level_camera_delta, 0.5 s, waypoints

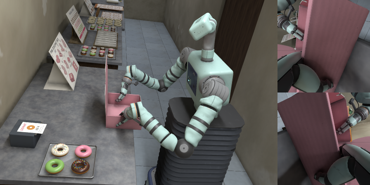R -27 840 1453, -50 87 -4, 7 0 -100, 5, tips 13 31 104, 18 49 105, 4 50 105. L -8 847 1204, -52 85 -4, 8 0 -100, 3, tips 13 -30 104, 16 -46 105, 4 -46 105. Base. Camera 1676, 6 47 88, 99 -13 0

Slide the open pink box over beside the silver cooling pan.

R501500501500500500495t501510497i500494498m500497499 L501511500499500510497t503475488i501518492m500509496 B500500500
